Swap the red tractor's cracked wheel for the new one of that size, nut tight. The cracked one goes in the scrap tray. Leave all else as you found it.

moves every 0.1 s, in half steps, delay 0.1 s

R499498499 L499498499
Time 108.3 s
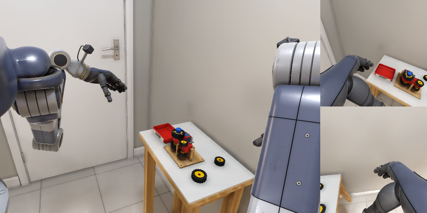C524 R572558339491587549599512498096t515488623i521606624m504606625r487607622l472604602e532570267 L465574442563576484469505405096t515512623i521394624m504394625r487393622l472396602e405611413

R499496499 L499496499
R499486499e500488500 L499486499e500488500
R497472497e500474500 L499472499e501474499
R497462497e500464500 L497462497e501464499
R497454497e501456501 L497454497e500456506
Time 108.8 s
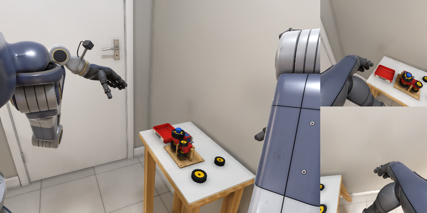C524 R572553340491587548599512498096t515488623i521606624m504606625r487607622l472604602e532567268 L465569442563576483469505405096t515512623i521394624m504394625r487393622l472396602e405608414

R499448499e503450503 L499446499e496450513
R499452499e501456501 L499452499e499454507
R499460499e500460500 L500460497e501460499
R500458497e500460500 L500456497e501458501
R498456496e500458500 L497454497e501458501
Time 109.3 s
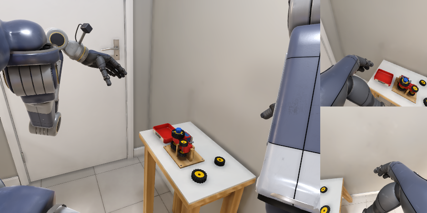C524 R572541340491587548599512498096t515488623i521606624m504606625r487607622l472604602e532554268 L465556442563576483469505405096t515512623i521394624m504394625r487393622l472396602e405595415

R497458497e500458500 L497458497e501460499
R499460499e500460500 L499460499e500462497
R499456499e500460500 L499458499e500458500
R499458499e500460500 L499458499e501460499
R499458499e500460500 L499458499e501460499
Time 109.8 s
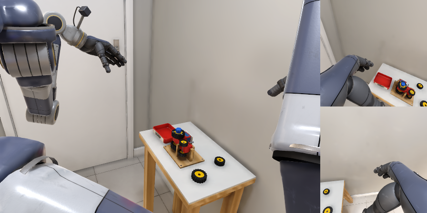C524 R572529340491587549599512498096t515488623i521606624m504606625r487607622l472604602e532542268 L465545442563576483469505405096t515512623i521394624m504394625r487393622l472396602e405583415

R497460497e500460500 L498458496e501460499
R497460497e500462500 L497458497e501460499
R498466496e499466499 L499464499e502466491
R499474499e497474497 L499476499e505476486
R499488499
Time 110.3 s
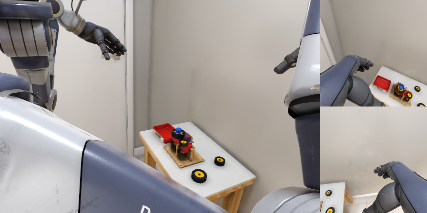C524 R572519339491587548599512498096t515488623i521606624m504606625r487607622l472604602e532531268 L465534442563576483469505405096t515512623i521394624m504394625r487393622l472396602e405572414

hold
L499498499
L499496499
hold
hold
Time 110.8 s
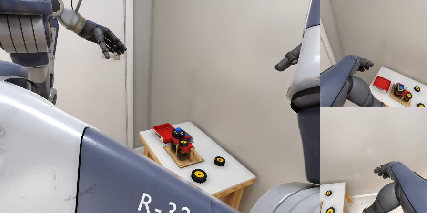C524 R572518340490587548599512498096t515488623i521606624m504606625r487607622l472604602e532530267 L465534442563576483469505405096t515512623i521394624m504394625r487393622l472396602e405571413

B502505506
B506516519
B510528535
B513539549
B515548559
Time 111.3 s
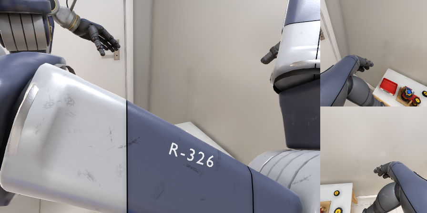C524 R571518358487587548599512506096t515488623i521606624m504606625r487607622l472604602e535530281 L456533452564576489477506403096t515512623i521394624m504394625r487393622l472396602e400571419

B516554565
B517556568
B516555567
B515550563
B513543554
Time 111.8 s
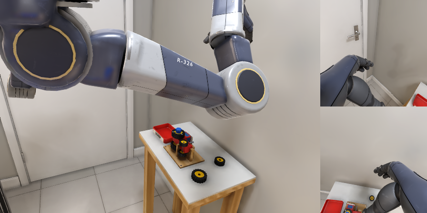C524 R552518427475587543595512530096t515488623i521606624m504606625r487607622l472604602e538530339 L418534489565576505502505400096t515512623i521394624m504394625r487393622l472396602e374571440

B511534542
B507522527
B503509512
hold
R505498488
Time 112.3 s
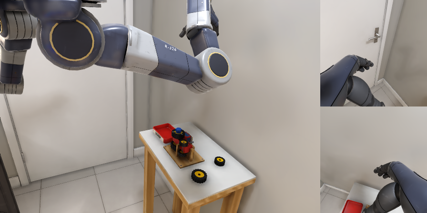C524 R539518455471587539591512541096t515488623i521606624m504606625r487607622l472604602e534530371 L398534501564576512513505401096t515512623i521394624m504394625r487393622l472396602e356571449

hold
hold
hold
hold
hold
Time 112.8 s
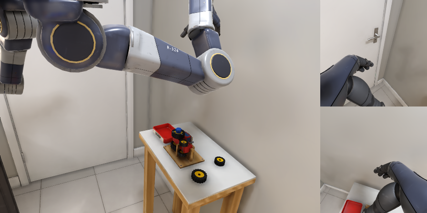C524 R539518454471587540591512541096t515488623i521606624m504606625r487607622l472604602e534530371 L399534500564576512513505401096t515512623i521394624m504394625r487393622l472396602e357571449

hold
hold
hold
Rr500499500
Ri501500500m501500500r500482501l500495503
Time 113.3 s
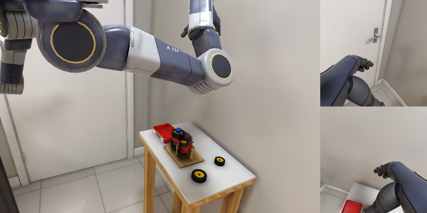C524 R539518454471587540591512541096t515488623i521606624m504606625r487607622l472604602e534530371 L399534500564576512513505401096t515512623i521394624m504394625r487393622l472396602e357571449

Ri502500500r501452490l503467506
Ri502500500m502500500r502438461l507440489
Rr502457450l507444460
Rl502472455
Rr501498481
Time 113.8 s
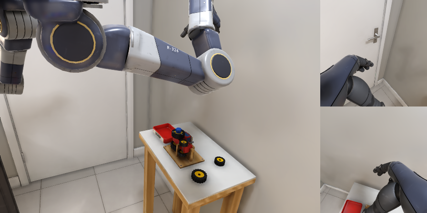C524 R539518454471587540591512541096t515488623i523606624m506606625r489540579l478538579e534530371 L399534500564576512513505401096t515512623i521394624m504394625r487393622l472396602e357571449

Rl501500492
Rr500500495l501500496
R499500499r500500498l501500498
R497506506503500500500l500501497e492512512
R496516516504502498500l500500499e483528522
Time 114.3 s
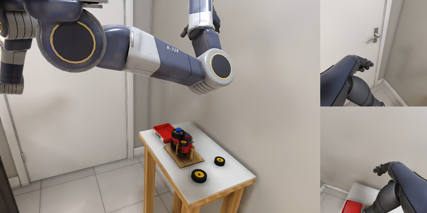C524 R539518454471587540591512541096t515488623i523606624m506606625r490540566l479539561e534530371 L399534500564576512513505401096t515512623i521394624m504394625r487393622l472396602e357571449

R497528524504502498500e473542529
R496540528504504498500e462554536
R493554531503506500500e449564540
R491570530501508499500e437572539
R490588526497510497500e426578536
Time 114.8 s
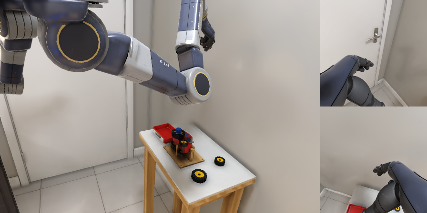C524 R538529462473586544592510538096t515488623i523606624m506606625r490540566l479539560e525542380 L399534500564576512513505401096t515512623i521394624m504394625r487393622l472396602e357571449

R485604516490512496500e418578527
R483616504484514494500e409576517
R480624490480514492500e407574504
R478628474474512490500e408568491
R478624458471510487500e414560481
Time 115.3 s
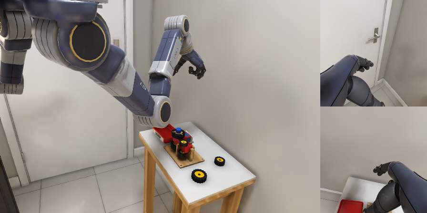C524 R534561464482592534596510526096t515488623i523606624m506606625r490540566l479539560e502564386 L399534500564576512513505401096t515512623i521394624m504394625r487393622l472396602e357571449

R481614447468508484500e422550472
R485600443468506484500e434540469
R486582444471504487500e446530470
R489564449475502488500e459524473
R494542462483502489500e471516479
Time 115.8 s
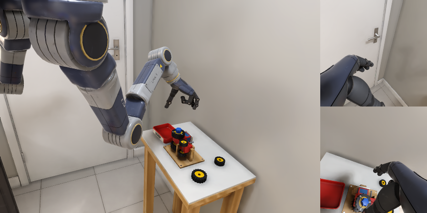C524 R530590449495600507598503518096t515488623i523606624m506606625r490540566l479539560e481577378 L399534500564576512513505401096t515512623i521394624m504394625r487393622l472396602e357571449

R498524476490502493500
R498510487494500497500
hold
hold
hold
hold
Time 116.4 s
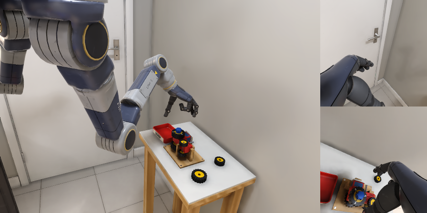C524 R530594444500600500598500518096t515488623i523606624m506606625r490540566l479539560e477579374 L399534500564576512513505401096t515512623i521394624m504394625r487393622l472396602e357571449

R500498497
R500496497
hold
R500498497
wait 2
R500510494t500506501i500490501m500493500
R500522494t500512501i500485501m500488500
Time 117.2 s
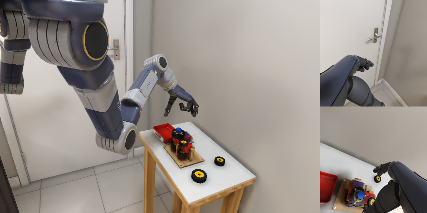C524 R530594444500600500598500518096t515488623i523605624m506606625r490540566l479539560e477579374 L399534500564576512513505401096t515512623i521394624m504394625r487393622l472396602e357571449

R501528493t500513501i501487500m500488500
R501532493t500513500i501489500m500488500
R500534492t500512500i500488500m500488500
R500534492t500513500i500487500m500488500
R501534493t500512500i500488500m500488500
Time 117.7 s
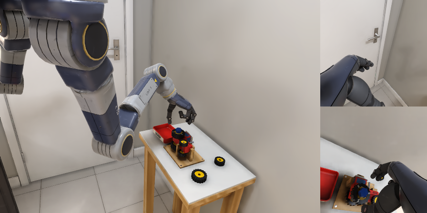C524 R530603443500600500598500518061t515508624i524582625m506586625r490540566l479539560e476581370 L399534500564576512513505401096t515512623i521394624m504394625r487393622l472396602e357571449

R501534493t500511500i500488500m500488500
R501530496t500510500i500488500m500488500
R500524497t500509500i500488500m500488500
R500514497t500510500i500495500m500488500
Rt500510500i500495500m500495500
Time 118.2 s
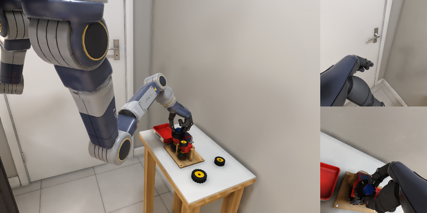C524 R530611442500600499598500518026t515524624i524563626m506567626r490540566l479539560e475582367 L399534500564576512513505401096t515512623i521394624m504394625r487393622l472396602e357571449

Rt500504500i499500500m500495500
Rt500499500i500498500m500499500
Rt501506498i499495498m500496498r500501499l500500499
Rt502514495i499491497m500494497r500500497l501500497
Rt502520493i498489496m500492496
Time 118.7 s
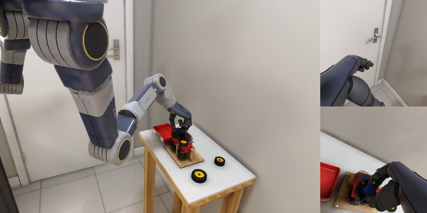C524 R530612442500600500598500518016t515530624i524562625m506560624r490540566l479539559e475582367 L399534500564576512513505401096t515512623i521394624m504394625r487393622l472396602e357571449

Rt502518494r500500497l501501497
R499498499501492499500i498488497m500494498r500500497l501500497
R501498499501456501500r500500497
R503498497501420501500i498488496r500500497l500500498
R501500499500404500500t500518494m499496498r500500497l500500498
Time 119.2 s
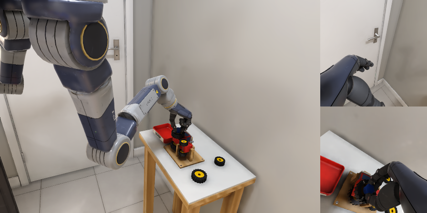C524 R530611442499600500592501540013t518531624i523562626m506556623r490540561l479539555e474583364 L399534500564576512513505401096t515512623i521394624m504394625r487393622l472396602e357571449

R501500499500402500500t497517495m499498499l500500498
R501498501501404499500
R501498501501404499500t499517494m500496498r500501498l500501499
R501498499500402500500
R501500499501398501500t502516495i499489497l500501499
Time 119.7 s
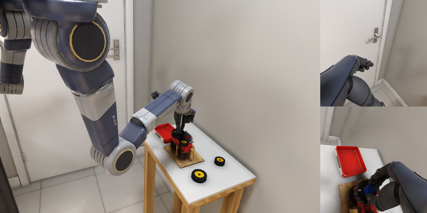C524 R530611443500600500524500597013t514532624i524562626m506557624r490540557l479540552e478583361 L399534500564576512513505401096t515512623i521394624m504394625r487393622l472396602e357571449

R500498500501398501500r499501499l500501499
R499498501500398500500
R499498501500398500500t502515495i498490496r500502499l500501499
R499498499500398500500t502514496m500496499
R499498499500398500500t502513496i498491497
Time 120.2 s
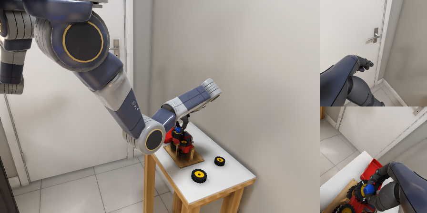C524 R531611444500600501433500574013t514532624i525561626m506557624r490542556l478542551e496574372 L399534500564576512513505401096t515512623i521394624m504394625r487393622l472396602e357571449

R497498497499402499500t502512497i498492498m500497499
R497498497499432499500t500505499i499496499m500499499
R500498497499468501500t499500500i500500499m500500499
R500498497500494500500t499498500i500501500m500502500
R500498497500510500500t500497500i500503500m500503500
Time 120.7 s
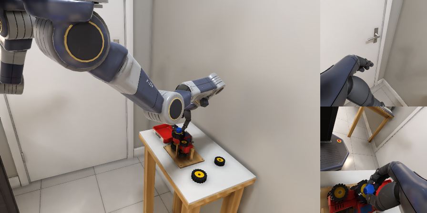C524 R530611444500600500402500522016t515530624i524563626m506558624r490542556l478542551e509559384 L399534500564576512513505401096t515512623i521394624m504394625r487393622l472396602e357571449

R500500497500546500500t500496500i500504500m500504500
R501500496500584500500t500492500i500508500m500510501r500499504l500499503
R501500493500604500500t500494500m500510501
R503498494500608500500t501496500m500508501r500498507l501498506
R500498494500608500500l500499503
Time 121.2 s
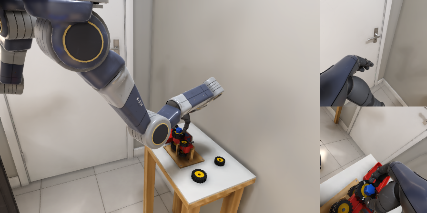C524 R531611443500600500437500577033t514522624i524571626m506569625r491541559l478541554e500571374 L399534500564576512513505401096t515512623i521394624m504394625r487393622l472396602e357571449

R498500496500606500500r500499504l500500503
R498500496500604500500i499500500l500500502
R498500496501604499500r500500502
R498498496501604499500l501499502e436516481
R497498497500606500500e438508505
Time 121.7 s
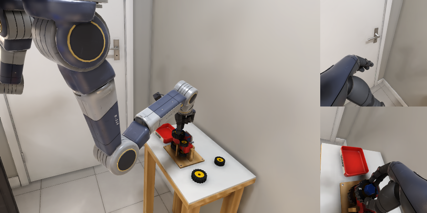C524 R531611442500600500533500595035t515521624i524572626m506571625r491540565l478540558e479583361 L399534500564576512513505401096t515512623i521394624m504394625r487393622l472396602e357571449

R497500497500606500500e447500522
R496500499499606499500e459494539
R494502500499608499500
R494500500500608500500
R496498499499608501500
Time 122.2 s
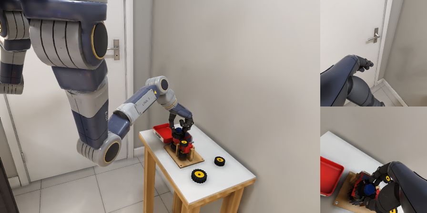C524 R530611442500600501598500521035t515521624i523572626m506571625r491540566l479539559e467583367 L399534500564576512513505401096t515512623i521394624m504394625r487393622l472396602e357571449

R494500500497608500500
R494500503497608500500
R494498503499608501500t500502500i500497500m500499500
R496496502499608501500t500510500i500489500m500490500
R497496500499606501500t500512500i500489500m500489500
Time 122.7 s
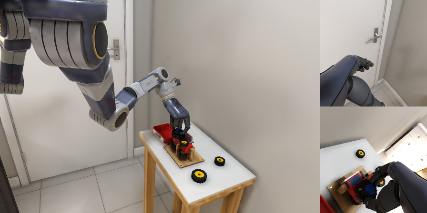C524 R529612442500600501568501427033t515523624i523570626m506571625r491540566l479539559e469570392 L399534500564576512513505401096t515512623i521394624m504394625r487393622l472396602e357571449

R497496500499574501500i500493499m500495500
Rt500500499
R498496496500504500500t501506498i499494498m500498499r499500499l500500499
Rt502511497i499492498m500495498r500500497l500500497
R499498499t502508498i499494499m500497499r500500497l501500497
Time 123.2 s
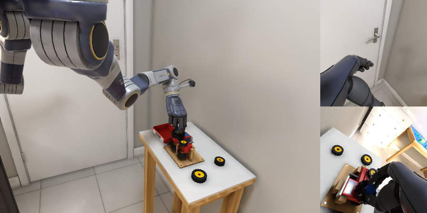C524 R529611442500600500531500405017t514530624i524562626m506562625r490540565l479539559e476557404 L399534500564576512513505401096t515512623i521394624m504394625r487393622l472396602e357571449

Rt502508498i499493498m500498499r500500497
Ri499492498m500498500r500500497l501501498
R500498497500498500500l500500498
R501498496501464501500r500500497l500500498
R503500494501420501500r500500497l500500498e451566444
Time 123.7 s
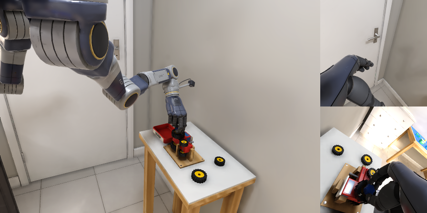C524 R529611443500600500535500406015t515531624i524562626m506559624r491540561l479539555e476557404 L399534500564576512513505401096t515512623i521394624m504394625r487393622l472396602e357571449

R501500493501398499500
R500498494501392499500t502510497m500499499r500501498l500501498
R501500496500390500500t502513496i498491497m500498498
R503500497499392499500t502514496i498490497m500497499l500501499
R503498497501392499500t502516495i498488496m500496498r499501499l500501499
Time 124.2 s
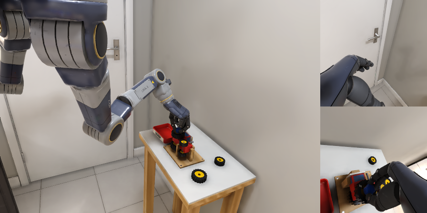C524 R529611442499600500597501477014t515531624i524562626m506558623r491540557l479540552e467576383 L399534500564576512513505401096t515512623i521394624m504394625r487393622l472396602e357571449

R503498497500392500500t502517494m500495498
R504500498500394500500t503518494i498487496r499501499l500501499
R504498498501396499500r500502499e519510455
R503498500503398500500e535506467
R503500500501398501500e550500484
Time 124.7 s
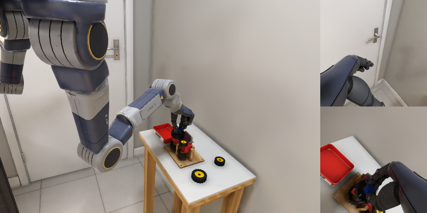C524 R530611442500600499570500571013t515532624i524562626m507558624r490542556l478542551e469584363 L399534500564576512513505401096t515512623i521394624m504394625r487393622l472396602e357571449

R503500500501396501500t502516495e562492500
R503500500501394501500
R503500500500392500500
R503498500500392500500t503515495i498488496m499497498
R501498499499392501500i498489496
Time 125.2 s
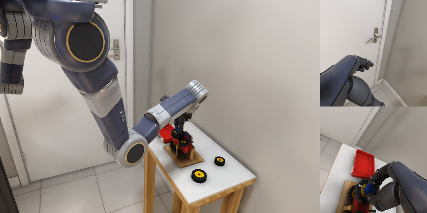C524 R530611443501600500477500597013t515532624i524562626m507558624r490543556l478542551e485581366 L399534500564576512513505401096t515512623i521394624m504394625r487393622l472396602e357571449

R500498500499392501500t503514496m500497499
R499498499501392501500t503515495
R499498499501392501500t503516495i497488496m500496499
R500498497500418500500t501508498i499494498m499498499
R500498497500460500500t499500500i501500500m499500500
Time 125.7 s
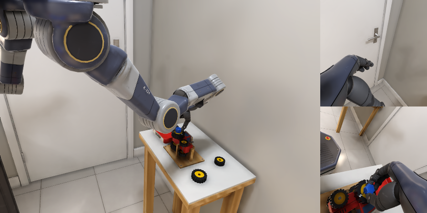C524 R530611444500600500405500532013t516532624i524562626m506558624r490543556l478542551e506564381 L399534500564576512513505401096t515512623i521394624m504394625r487393622l472396602e357571449

R500498497500490500500t500498500i501501500m500502500
R500498497500506500500t500497500i500502500m500503500
R501500496500538500500t500496500i499503500m500504500
R501500496500578500500t500492500i499510499m500509500r500499502l500499502
R501500496500602500500i499508499m500509501r500499504l500499503
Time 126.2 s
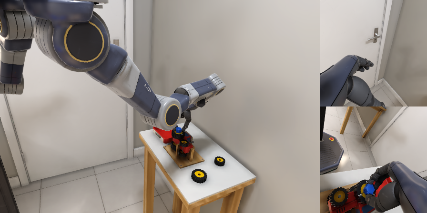C524 R530611444500600500409500542022t515527624i524566626m506562624r490543556l478542551e507562382 L399534500564576512513505401096t515512623i521394624m504394625r487393622l472396602e357571449

R503498494501608499500t500496500i500505499m501508501r500497505l501498506
R501500493501608499500r500499506l500499504
R500500494501606501500i500499500l500500502
R500498497501606501500r500500504l500500502
R498498496500604500500
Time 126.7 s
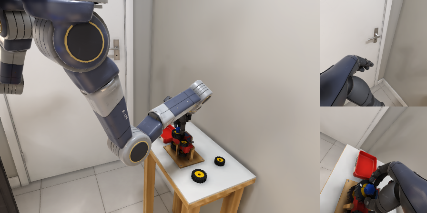C524 R531611443500600500489500599035t515522624i524572625m507571625r490541563l478540556e487580366 L399534500564576512513505401096t515512623i521394624m504394625r487393622l472396602e357571449

R498500496500602500500
R497500497500602500500r500500501l500500502e446510494
R497498497500602500500e447502516
R496500499499602499500l501500501e460496531
R496502499499602499500l501499501
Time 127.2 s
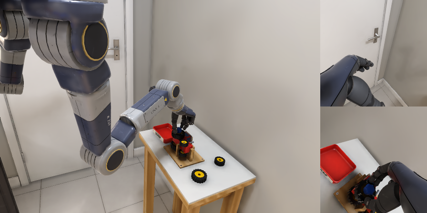C524 R531611442499600501577500564035t515522624i524572625m507571625r490540566l478540559e471584362 L399534500564576512513505401096t515512623i521394624m504394625r487393622l472396602e357571449

R496500499497606500500
R496500499499608501500
R494500500500608500500
R493498502497608500500
R493498502496608502500
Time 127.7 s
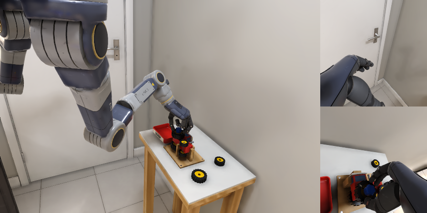C524 R530611442500600502595500468035t515522624i524572625m507571625r490540566l479539560e469579378 L399534500564576512513505401096t515512623i521394624m504394625r487393622l472396602e357571449

R496498502499608501500t500506500i500494500m500494500
R497498500499608501500t500511500i500489500m500489500
R497496500499590501500t500508500i500492500m500493500
R497494500499546501500t500504499i499498499m499499499r500500499l500500499
R499496499500512500500t501509497i499497498m499498498r500500497l500500498
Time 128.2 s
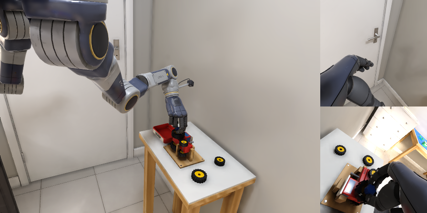C524 R529611443500600500532500405019t515529624i524564625m507563625r490540566l479539560e476559403 L399534500564576512513505401096t515512623i521394624m504394625r487393622l472396602e357571449

Rt502516495i499494498m499495498l501500497
Rt502515495i499492498m500494498r500500497
Rt502514495i499490497m500495498r500500497l501501497
R500498497500482500500t502514496i498488497m500495499r500500497
R501498496500440500500r500500497l500500498
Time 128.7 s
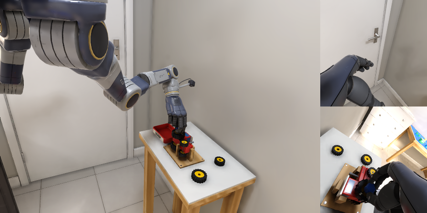C524 R529611443500600500532500405014t515534623i524565625m506560623r490540562l479539556e477558404 L399534500564576512513505401096t515512623i521394624m504394625r487393622l472396602e357571449

R501500493500406500500r500500497l500500498e455574431
R501500493500394500500t502516495i499488497m500495498l500500498
R501500496500392500500
R503500497500392500500t502517495m500495498r499501498l500501498
R503500497500392500500
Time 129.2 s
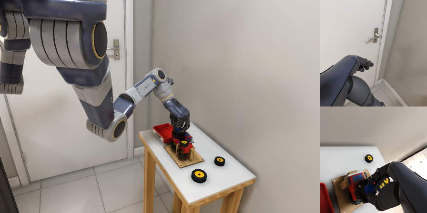C524 R529611442500600500594500467013t514533623i525563626m506559624r491540558l479540553e469575385 L399534500564576512513505401096t515512623i521394624m504394625r487393622l472396602e357571449

R503500497500392500500
R503500497500392500500t503517494m500494497r500502499l500501499
R503500500501394499500
R503500500503398500500e524508462
R504500498501398501500e543502474
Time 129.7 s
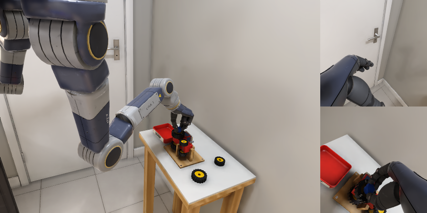C524 R530611442500600500577500564013t515533624i525563626m506559624r490542556l478541551e469584364 L399534500564576512513505401096t515512623i521394624m504394625r487393622l472396602e357571449

R504500498500398500500e552496494
R503500500500398500500
R503500500501396501500
R501500501500394503500
R501500501499392501500
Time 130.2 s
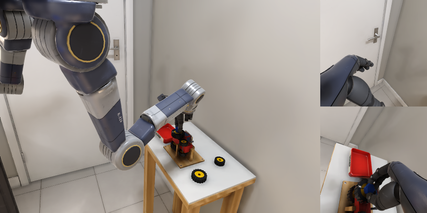C524 R531611443501600500489500599013t515533624i525563626m507559623r490542556l478541551e482582364 L399534500564576512513505401096t515512623i521394624m504394625r487393622l472396602e357571449

R500500500500392500500t504517495i497488496
R499500499501392501500
R499500499501392501500
R499500499500400500500t502513496i499491497m499496499
R499498499500436500500t500504499i500497499m500499500
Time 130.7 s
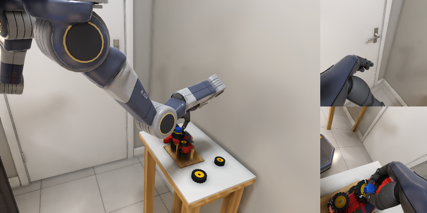C524 R530611444500600500409500541013t516533624i524564626m506558623r490542556l478541551e504567379 L399534500564576512513505401096t515512623i521394624m504394625r487393622l472396602e357571449

R499498499500474500500t499499500i500501500m500501500
R498500496500498500500t499498500i500502500m501502500
R500500497500516500500t500497500i500503500m500504500
R501500496500554500500t500496500i500504500m500505500
R501500496501590501500t500491500i500506500m500510501r500500503l500500503
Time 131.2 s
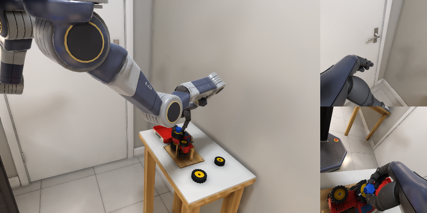C524 R530611444500600500405500533020t515530624i524567626m507562624r490542556l478541551e508561383 L399534500564576512513505401096t515512623i521394624m504394625r487393622l472396602e357571449

R503500494501604501500t500493500r500499504l500499503
R503498494500606500500m500506501r500500505l501498506
R500498494500608500500r500499505
R498500496500608500500r500500503l500500503
R498500496500604500500r500500502l500500502
